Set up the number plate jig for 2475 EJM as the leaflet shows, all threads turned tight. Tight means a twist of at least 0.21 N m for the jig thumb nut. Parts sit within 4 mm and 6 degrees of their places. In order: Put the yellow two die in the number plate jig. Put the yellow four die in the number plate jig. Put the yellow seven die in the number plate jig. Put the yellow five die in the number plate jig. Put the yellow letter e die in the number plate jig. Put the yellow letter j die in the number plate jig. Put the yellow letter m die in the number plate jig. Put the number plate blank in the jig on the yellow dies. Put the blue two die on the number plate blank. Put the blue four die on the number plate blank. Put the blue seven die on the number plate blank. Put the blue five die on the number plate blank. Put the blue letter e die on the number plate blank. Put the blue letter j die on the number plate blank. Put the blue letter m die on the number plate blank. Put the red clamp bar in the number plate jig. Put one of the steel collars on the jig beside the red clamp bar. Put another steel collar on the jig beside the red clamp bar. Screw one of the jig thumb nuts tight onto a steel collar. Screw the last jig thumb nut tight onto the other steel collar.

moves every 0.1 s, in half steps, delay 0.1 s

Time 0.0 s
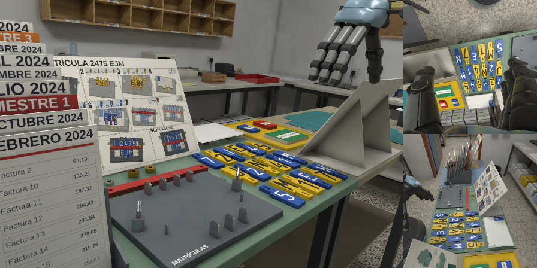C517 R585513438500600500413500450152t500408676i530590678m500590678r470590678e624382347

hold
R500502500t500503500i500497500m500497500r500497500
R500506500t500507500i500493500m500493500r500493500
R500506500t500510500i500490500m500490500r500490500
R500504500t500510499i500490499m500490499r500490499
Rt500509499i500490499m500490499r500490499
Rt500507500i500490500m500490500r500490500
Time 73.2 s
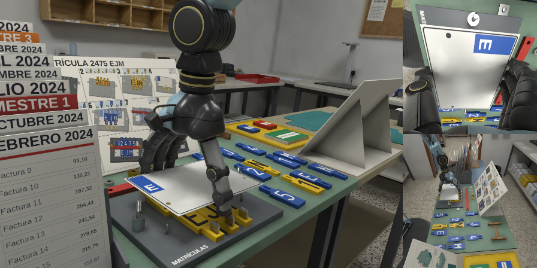C517 R495565385497600507428493569152t500407675i530587677m500586678r470586680e539393349

R500508502499500496500m500476505r500487503
R498518502498500491500
R498524502498500491500
R500522502
R502520500
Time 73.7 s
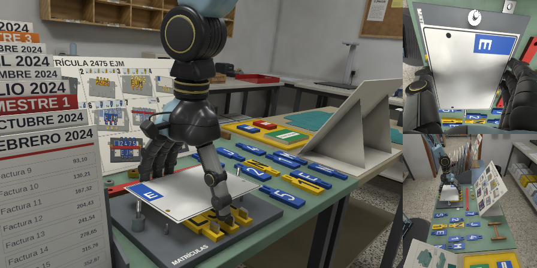C517 R495570385502600505428498569152t500407675i530587677m500586678r470586679e535397350

R500516500
R500512500
R502510500t500527508i500480505m500481504r500490503
R502508500t500509504i500493502m500494502r500497501
R500506500t500499500i500501500m500501500r500501500
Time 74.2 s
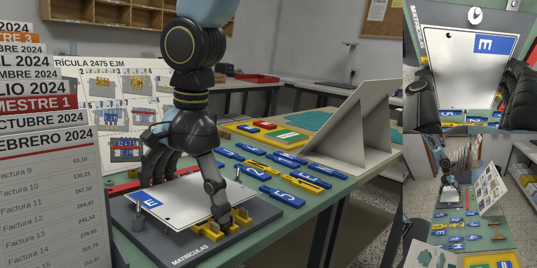C517 R495573385502600506428497569152t500406675i530588677m500587677r470586679e533399351

hold
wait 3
R500500500t500499499i500501500m500501500r500502500
R500498500t500495497i500505500m500505500r500506498
Rt500494496i500511497m500509497r500511495
Rt500496498r500512494
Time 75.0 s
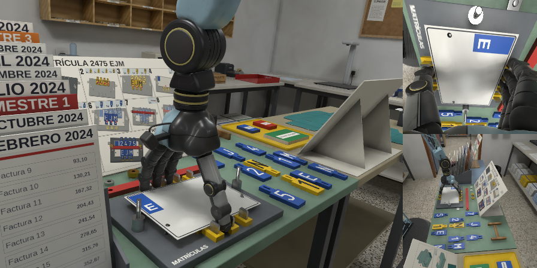C517 R495573385502600506428498570152t500403673i530593677m500593677r470590678e533399351

Rt500499499i500508496m500503498r500512493
Rr500509495
Rr500507496
Ri500501499
R502496502t500503502i500496502r500499500
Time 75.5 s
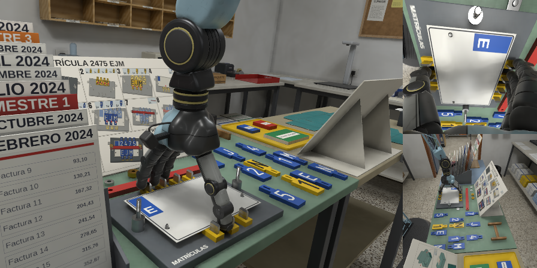C517 R495573385502600506428498570152t500401672i530600673m500596675r470602672e533399351

R501482504t500507504i500491505m500497502r500493504
R503466515500504500500t500510503i500488504m500493503r500489506
R508462545500520500500t500510502i500487503m500490503r500488505
R513468579498538502500t500506501i500489501m500490502r500489503
R520482601498554502500t500498500i500491500m500491500r500491501
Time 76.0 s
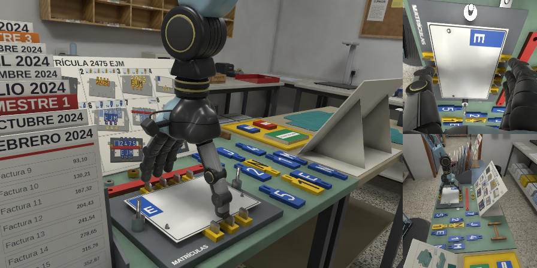C517 R496566394502600505438498578149t500413676i530584678m500586678r470588677e537396353

R530490609498564502500t500494500i500491500m500491500r500491501
R541496610498572502500t500498500i500490500m500490500r500491500
R549500608500576502500t500504500i500490500m500490500r500490500
R563502601500580502500t500509500i500489500m500489500r500489500
R573502593502580502500t500510500i500489500m500489500r500489500
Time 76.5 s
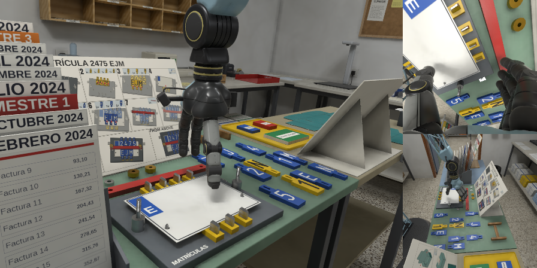C517 R506565419503600501490499600137t500411676i530570678m500572678r470575678e541401365

R585500585502578502500t500511500i500489500m500489500r500489500
R588502573502574502500t500511500i500489500m500489500r500489500
R576502554502558502500t500512499i500488500m500489500r500489500
R558502536502540502500t500512499i500488500m500488500r500489500
R536500521502524500500t500512499i500488500m500488500r500489500
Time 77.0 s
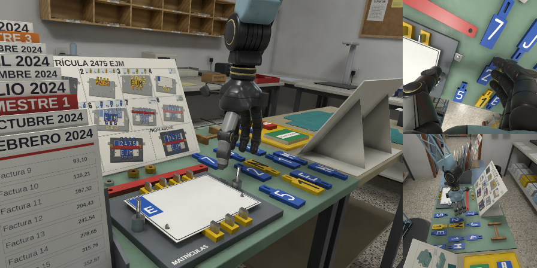C517 R526565437501600500550500586104t500428676i530553678m500555678r470558678e546403373

R524500514500514500500t500511500i500489500m500488500r500488500
R513502507500508500500t500512500i500488500m500489500r500488500
R513502505500506500500t500512500i500488500m500489500r500488500
R511502505500506500500t500512500i500488500m500488500r500488500
R511500505500506500500t500511500i500488500m500488500r500488500
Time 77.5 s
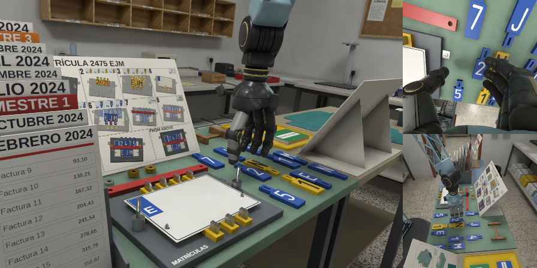C517 R531566440500600500560500580070t500444676i530536678m500538678r470540678e548403375

R511500505500506500500t500511500i500489500m500488500r500488500
R509500504t500512500i500495500m500494500r500489500
R509500504502504500500t500512500i500496500m500495500r500495500
R507502504502504500500t500512500m500496500r500495500
R508502502500504500500t500512500
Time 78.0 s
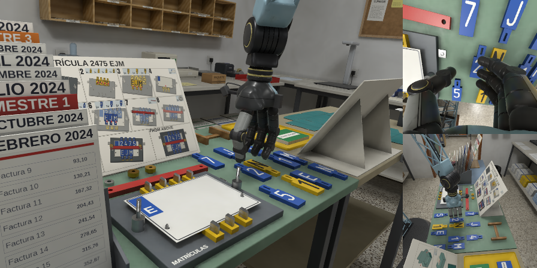C517 R534566441500600500564500577039t500462676i530524678m500524678r470526678e549403376

R508500502500504500500t500512500r500497500
R507500504500504500500t500503499i500498499m500498499
R508500502500504500500t500511496i500493498m500493498r500492498
R508502502t500502500i500499500m500500501r500499500
R508502502500502500500t500503501i500502501m500502501r500501500
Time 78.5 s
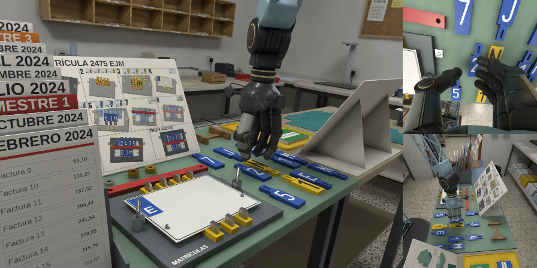C517 R536566442500600500566500575021t500475674i530519677m500519677r470519677e549403376

R505500503500504500500t500499501i500502501m500502501r500502501
R505500503t500510497i500495499m500495498r500495499
R506500501500502500500t500501500i500501500m500501500r500501500
R506502501500502500500t500500501
R506502501
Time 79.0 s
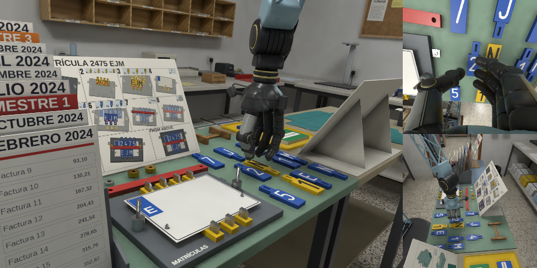C517 R537566442500600500568500574018t500478674i530520678m500520677r470520677e550403377

R505502503500502500500
R506500501500504500500
R506500501
R504502501500502500500
R503502503
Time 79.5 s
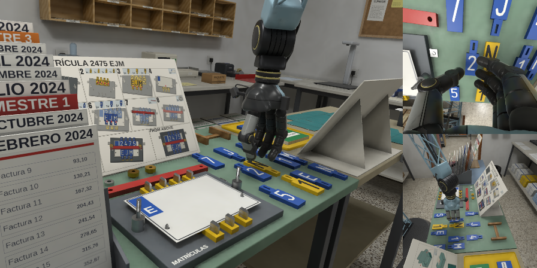C517 R538567443500600500569500572023t500476676i530522678m500522678r470522678e550403377

R505502503500502500500
R506502501
R506502501500502500500
R504502501500502500500
R504502501
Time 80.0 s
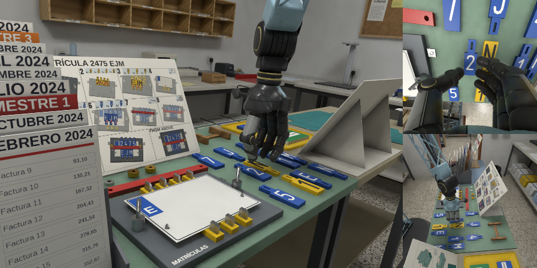C517 R540567444500600500571500571023t500476676i530522678m500522678r470522678e550404378

R502502500
R502504500
R502504500500502500500
R502504500
R502504500
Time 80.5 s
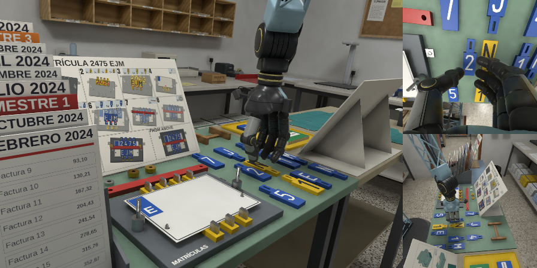C517 R540568444500600500571500570023t500476676i530522678m500522678r470522678e550404379

R502504500
R502504500
hold
hold
hold
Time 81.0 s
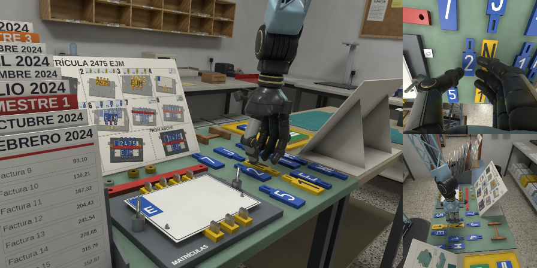C517 R540569444500600500571500570023t500476676i530522678m500522678r470522678e550405379

R500510500
R500522498500502500500
R500528498
R500526500
R500520500
R500516500t500501500i500499500m500498500r500499500
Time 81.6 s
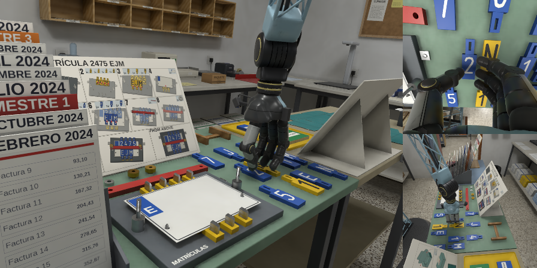C517 R540575444500600500572500569023t500476676i530522678m500522678r470522678e549409382

R500510500t500505500i500496500m500495500r500496500
R502506500
Rt500505500i500496500m500495500r500496500
R500502500t500505500i500496500m500495500r500496500
Ri500496500m500495500r500496500
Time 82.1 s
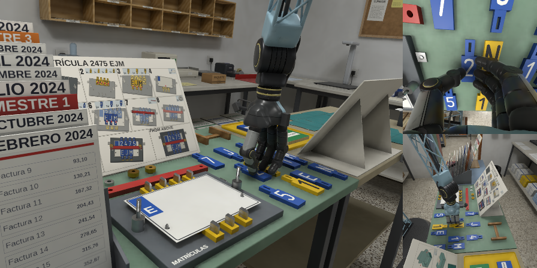C517 R540576444500600500572500569013t500480676i530518678m500517678r470518678e549409383

Rt500499500i500495500m500499500r500496500
Rt500506498i500498499m500496498r500498499
Rt500518492i500492496m500490496r500492496
R500500498t500529486i500486494m500485494r500486494
R500484498t500532483i500484493m500482492r500484493
R495464497
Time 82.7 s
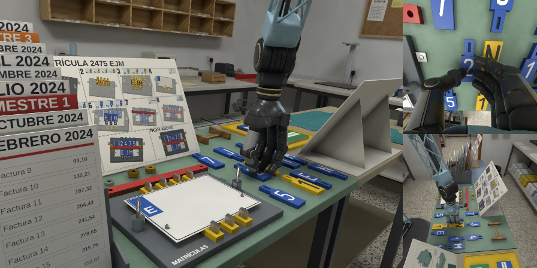C517 R540576444500600500572500569012t500481676i530516678m500516678r470517678e549409382

R474446486
R449444472
R426454456
R412470445
R410482436
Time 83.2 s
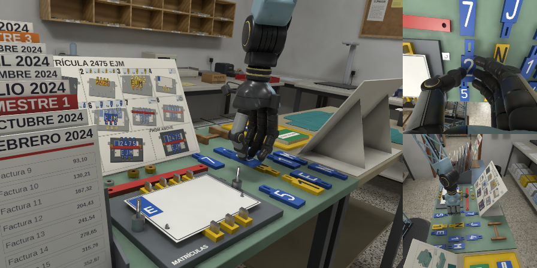C517 R527564435500600500572500569012t500481676i530516678m500516678r470517678e544401369

R411488433
R414492427
R417494422
R421494416
R425494415
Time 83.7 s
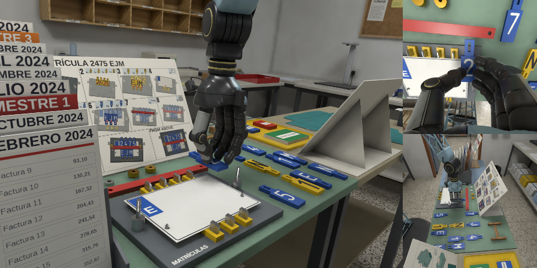C517 R505562416500600500572500569012t500481676i530516678m500516678r470517678e534400354

R430494412
R434496411
R442498413
R451502419
R465510439
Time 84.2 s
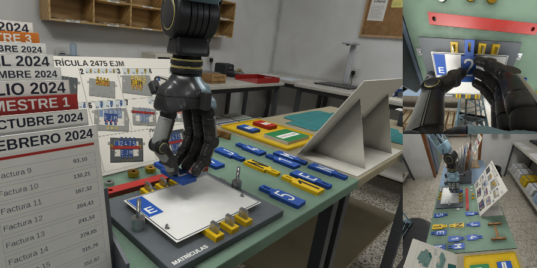C517 R489561394500600500572500569012t500481676i530516678m500516678r470517678e527399338

R478516460
R490514481
hold
hold
hold
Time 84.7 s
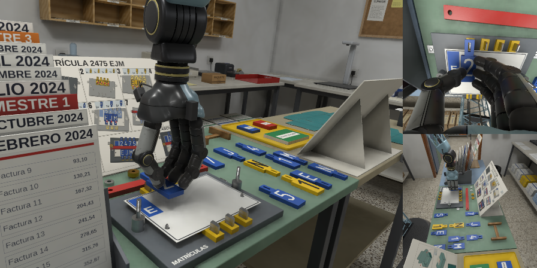C517 R486563388500600500572500569012t500481676i530516678m500516678r470517678e525400335

R500504500500502502500
R500508500
R500512502500502500500
R500516502
R500520500
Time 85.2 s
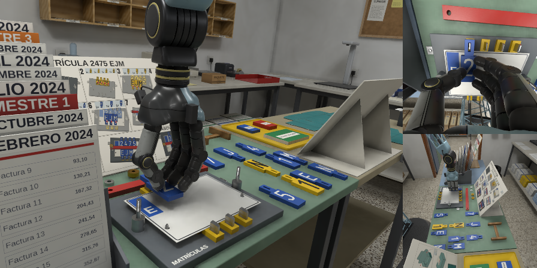C517 R485566389500600500573500568012t500481676i530516678m500516678r470517678e524401336

R500520500t500531483
R500514500t500524488i500489495m500488494r500489495
R500506500t500509496i500497498m500497498r500497498
R500502500t500498500i500503500m500503500r500503500
Rt500496500i500504500m500504500r500504500
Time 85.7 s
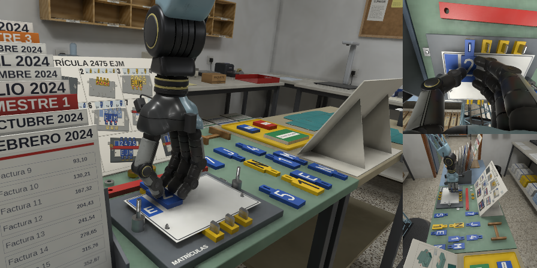C517 R485569389500600500573500568013t500481675i530518678m500518678r470518678e523403338

Rt500495500m500504500
Rm500502500
R502498500m500501500
R506488508t500498500i500502500m500502500r500502500e503494495
R514476522
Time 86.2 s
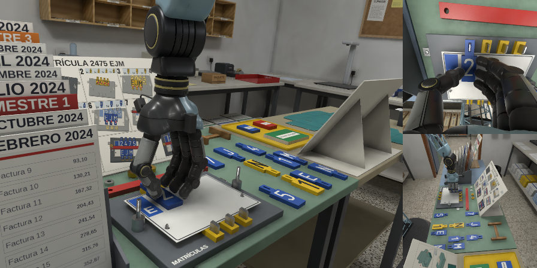C517 R486568389500600500573500568021t500477676i530521678m500521678r470521678e523403337

R527476545
R542484569
R554492588
R556496595
R558498597
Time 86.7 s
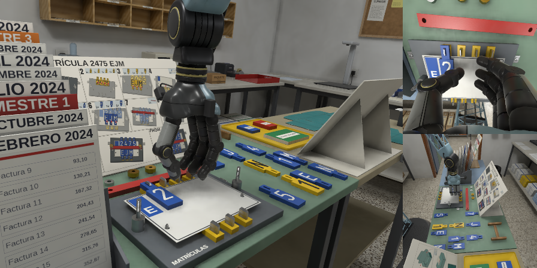C517 R498564409500600500573500568023t500476676i530522678m500523678r470522678e529402348

R558500597
R558500597
R558500597
R560500598
R560500598
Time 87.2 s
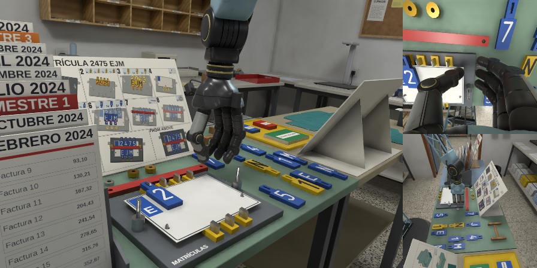C517 R513564434500600500573500568023t500476676i530522678m500523678r470523678e536405364

R558500597500498500500
R558500597
R558502597
R558502597
R558502597
